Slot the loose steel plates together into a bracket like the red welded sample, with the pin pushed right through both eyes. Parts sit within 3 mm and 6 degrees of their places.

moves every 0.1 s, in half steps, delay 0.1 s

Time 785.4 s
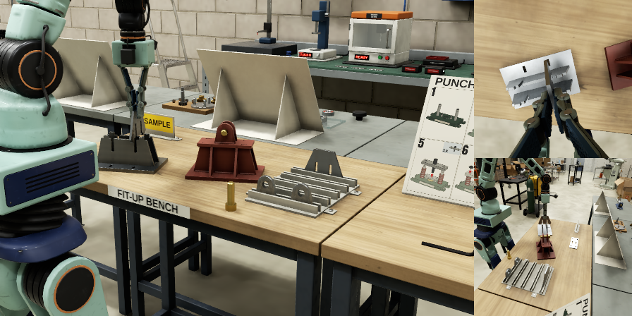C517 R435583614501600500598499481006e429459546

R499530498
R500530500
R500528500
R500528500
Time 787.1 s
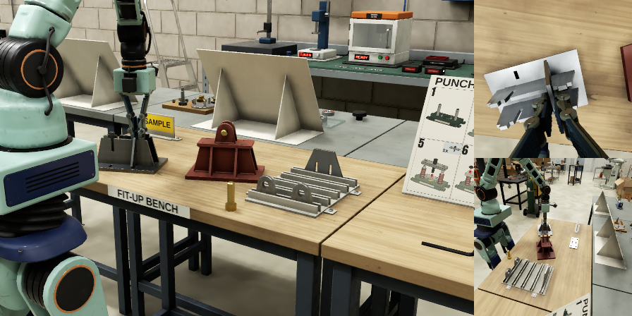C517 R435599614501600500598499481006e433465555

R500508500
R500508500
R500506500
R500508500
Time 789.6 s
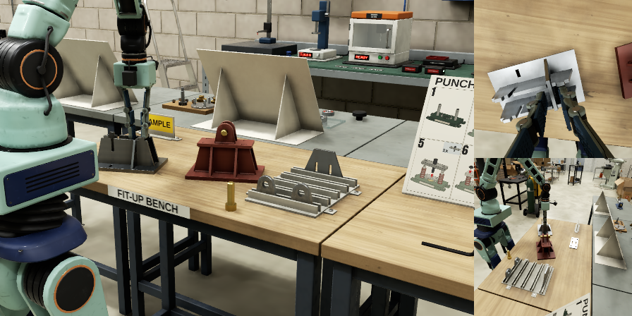C517 R436590614501600500598499482022e431461547

R574430481498478501500
R596450477498474501500
R602468474500472500500
R608480472500472500500
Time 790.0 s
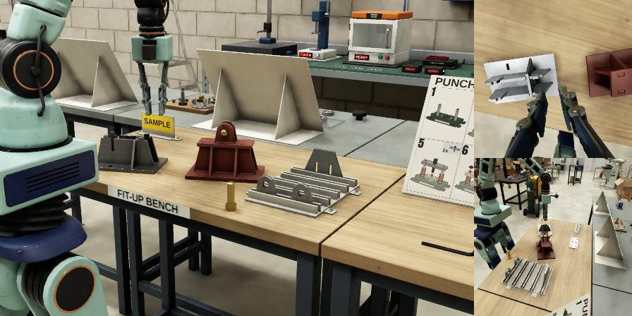C517 R453576610500600500600500499022e433458539

R609490471500470500500
R609498471500470500500
R608502470499470498500
R605506472499470498500
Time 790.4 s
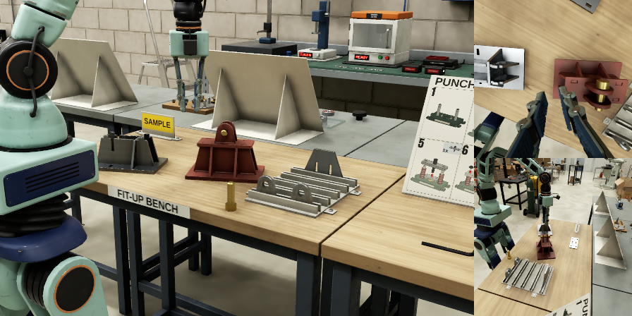C517 R477574604500600500598500521022e443462535

R605508472499470498500e559532485
R608508472500470500500
R608508472502472499500
R605510472500472497500
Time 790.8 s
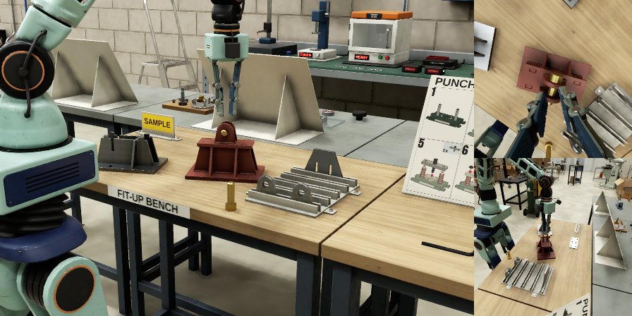C517 R500575598499600500590501543022e457470532

R605510472500470497500
R608512472499470498500
R608512472500470500500
R603516473502470499500
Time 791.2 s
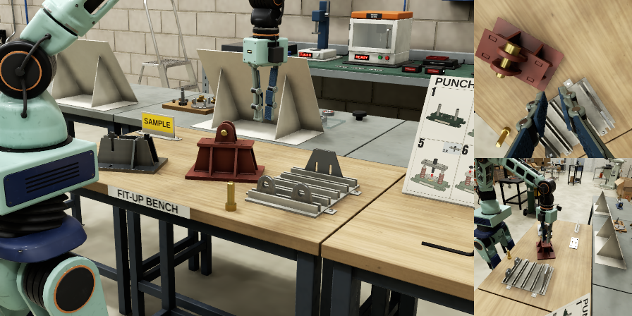C517 R524577592499600500578501562022e469482531

R605518472500472497500
R604524475500472497500
R597532478500472497500
R572540482499478498500
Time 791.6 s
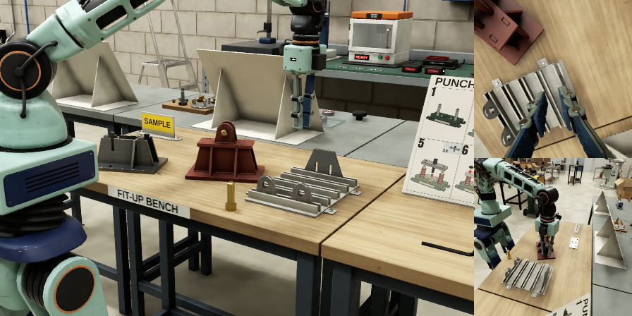C517 R547582586499600500563500578022e480499533

R547540489499486498500
R522524496500494497500
R507508499
hold
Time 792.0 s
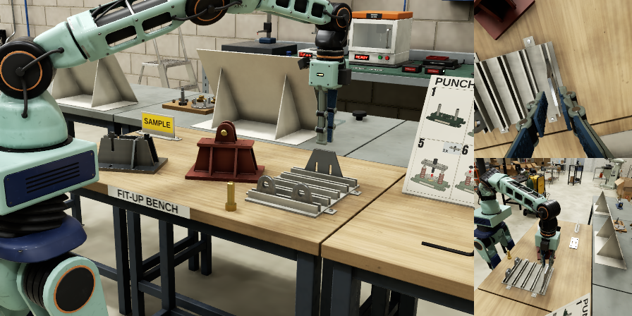C517 R556588583500600500556500583022e483507535

hold
R498512501
R497524500
R497534500
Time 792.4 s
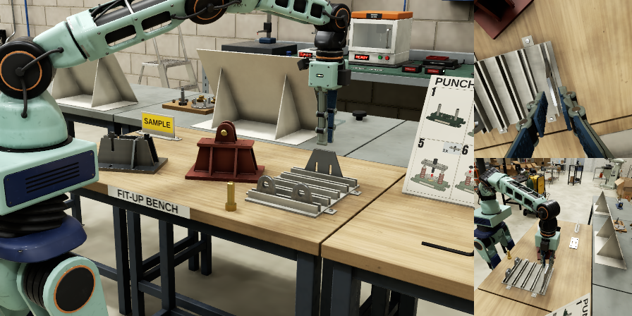C517 R555590584500600500556500583022e483507535

R497538500
R500534500
R500524500
R500514500
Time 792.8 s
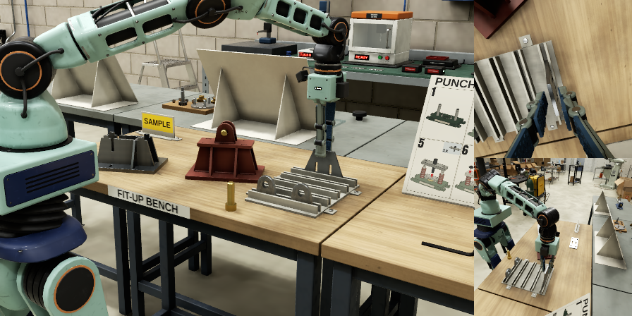C517 R555597583500600500556500583022e484509535

hold
hold
hold
R500500500500500500478
hold
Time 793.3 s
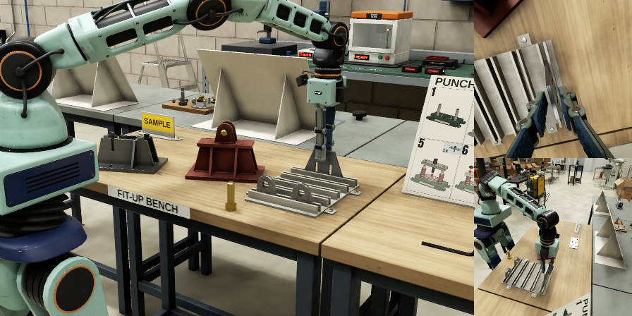C517 R555599583500600500556500583022e484509535

hold
hold
hold
hold
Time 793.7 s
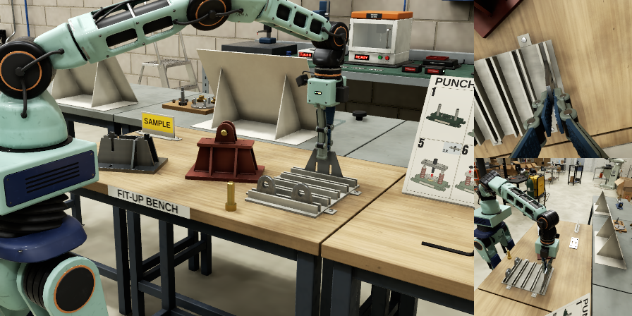C517 R555599583500600500556500583006e485509535

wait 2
R500478500
R498454501
R492424503500502500500
R479404506500506500500
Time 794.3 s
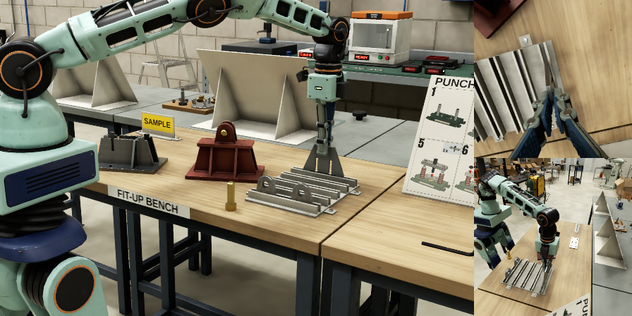C517 R555592584500600500556500583006e483505535

R460402511500510500500e472434484
R440410514500514500500
R423426519500518500500
R410442524501522502500
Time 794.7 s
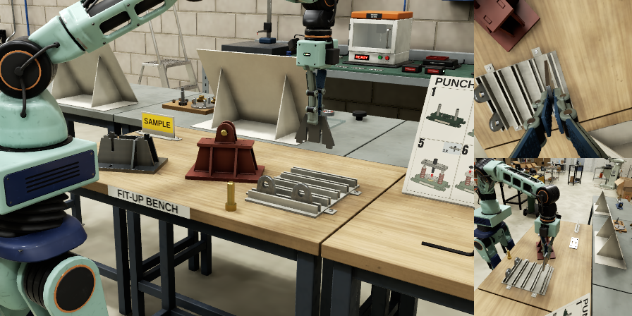C517 R545572586501600500563499578006e475489531

R401458526500524503500
R396468525500526503500
R392478528501526502500
R392484528500526500500
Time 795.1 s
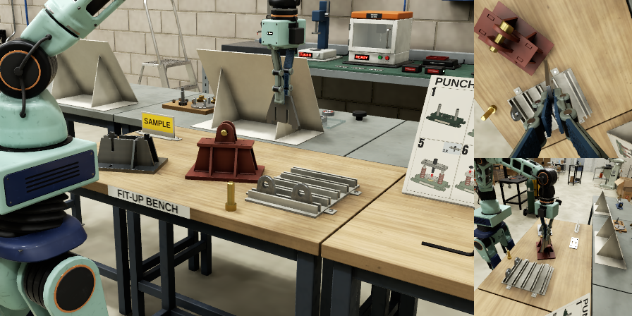C517 R523564591501600500576499564006e461473530

R394490526498526501500
R394494529500526503500
R395494528500526503500
R392494528500526503500
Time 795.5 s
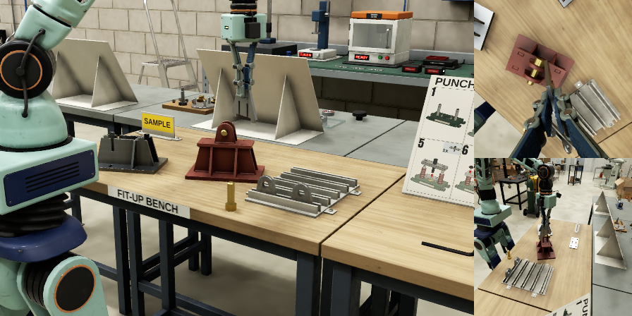C517 R499563597501600500588499548006e448463531

R392496528500526500500
R392498528500526500500
R394496526500526503500e457482503
R395496528500526503500
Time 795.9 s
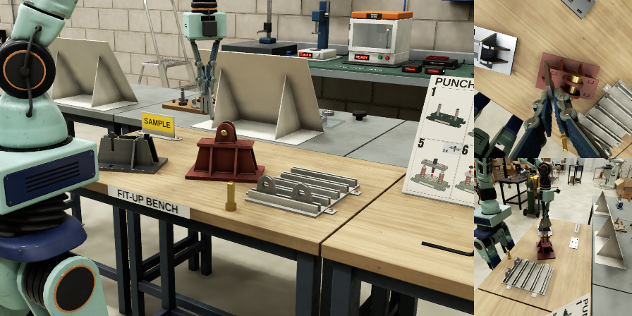C517 R476563603501600500596499529006e436458532

R395498528500526500500
R391500529500526500500
R392502528501526502500
R395506528501526502500
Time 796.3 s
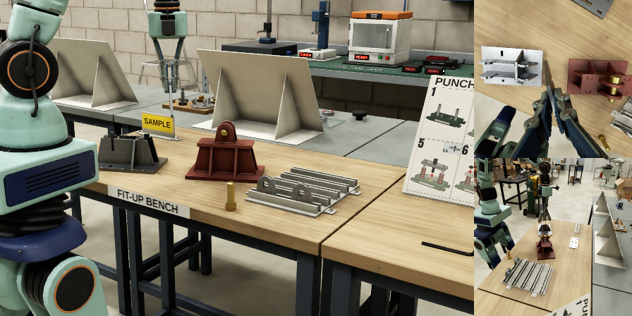C517 R452563609501600500600499510006e427455534

R395512528501526502500
R397520527498526501500
R403534525498524501500
R418548521501522502500
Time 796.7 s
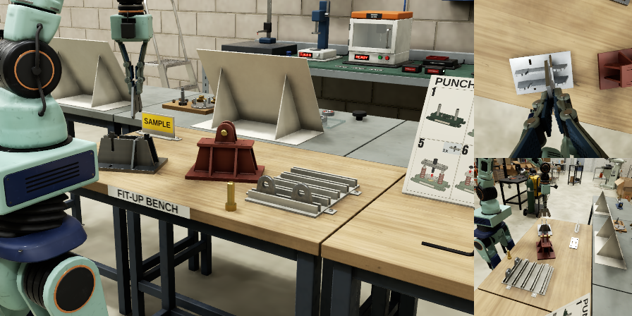C517 R429567615501600499599499490006e422455540

R444552513501514502500
R472544506501506502500
R491528502
hold
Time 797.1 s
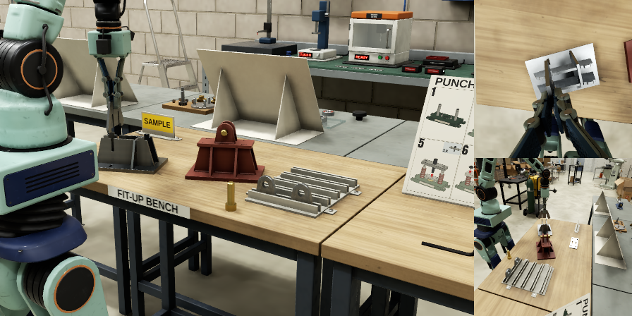C517 R419577617501600500598499481006e423458546

hold
hold
R502512499501500502500e512504503
R503526498
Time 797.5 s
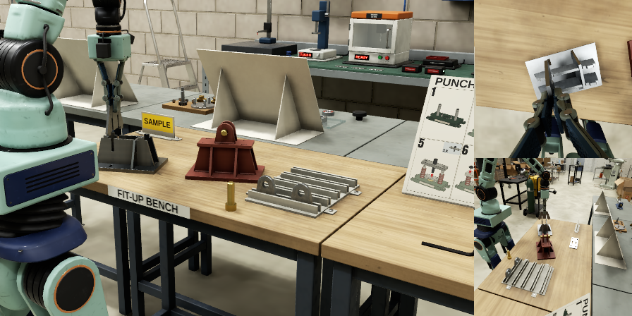C517 R419578618500600500598500481006e424458546

R502532499501500502500
R499532498
R499534498
R500534500
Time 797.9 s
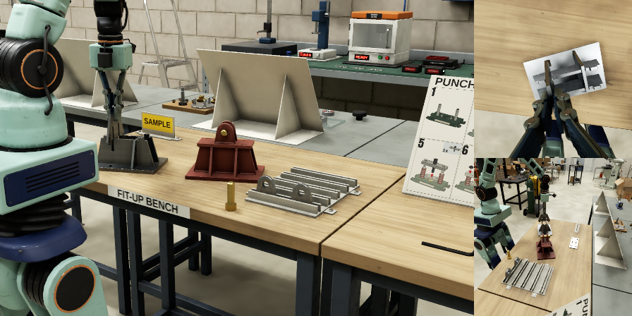C517 R419585617499600501598501481006e427460550

R500534500
R500532500
R499532498
R500528500
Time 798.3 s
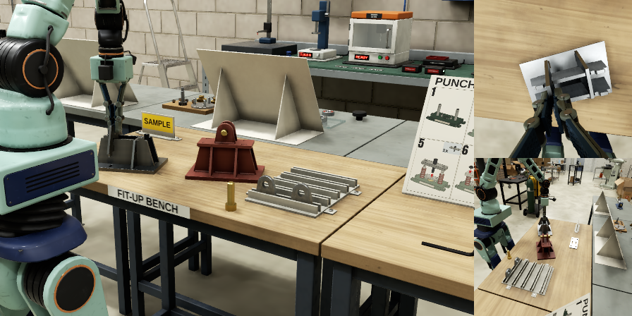C517 R419593617499600501598501481006e429463555

R500516500
hold
hold
hold
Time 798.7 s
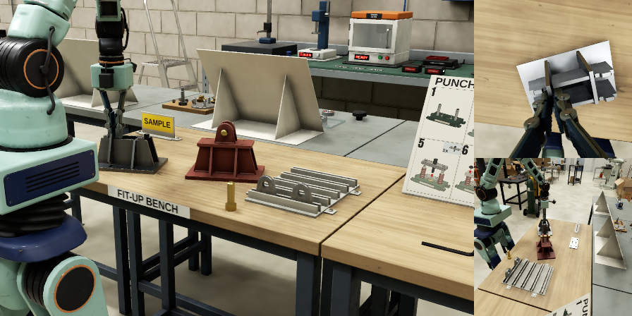C517 R419596617499600501598501481006e429464556

R500502500
R500506500
R500506500
R500506497
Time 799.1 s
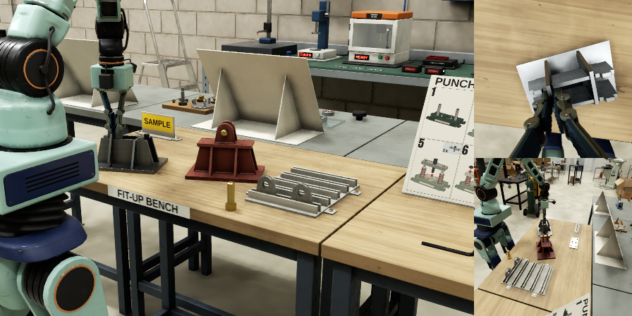C517 R419597617499600501598501481006e429465557

R500508497
R500508500
R500508500498500501500
R502506499
